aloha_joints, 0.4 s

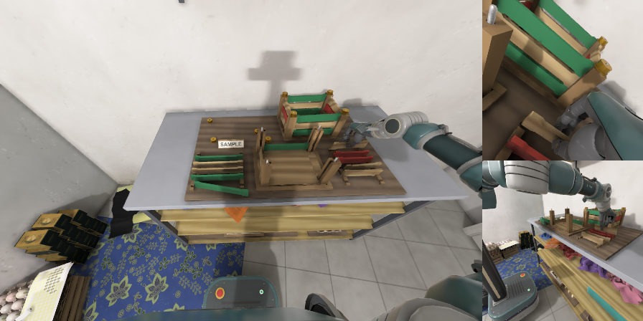R joints 75 74 -83 79 83 -42 4, 604 -483 866, 5 0 -100, 100 3 5, 3, tips 15 38 124, 23 56 126, 7 56 125, -10 40 61, -21 40 54. Torso joints 641. Base. Camera 130 -31 1358, 63 0 -77, -2 -100 -2
[1.300, 1.287, -1.446, 1.371, 1.454, -0.728, 0.076, 0.03, 0.015, 0.038, 0.124, 0.023, 0.056, 0.126, 0.007, 0.056, 0.125, -0.010, 0.040, 0.061, -0.021, 0.040, 0.054, 0.641, 0.000, 0.000, 0.000]

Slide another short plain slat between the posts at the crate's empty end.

[1.369, 1.278, -1.294, 1.292, 1.820, -1.019, -0.559, 0.00, 0.017, 0.051, 0.119, 0.023, 0.050, 0.123, 0.006, 0.049, 0.123, -0.010, 0.041, 0.057, -0.021, 0.040, 0.052, 0.641, 0.000, 0.000, 0.000]
